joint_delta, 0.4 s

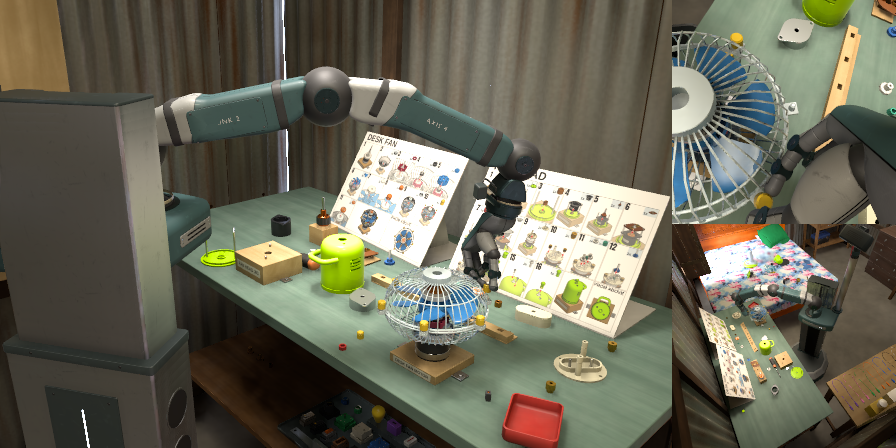R joints 73 70 44 78 -109, 205 -601 136, -54 -18 -82, 61 58 -53, 9, tips 18 16 125, 21 41 116, 5 40 64. Torso joints 713. Base. Camera -836 -598 615, 91 24 -33, 26 -97 0

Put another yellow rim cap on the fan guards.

R500507497495500497t500502500i500499499m500500500 B500500500
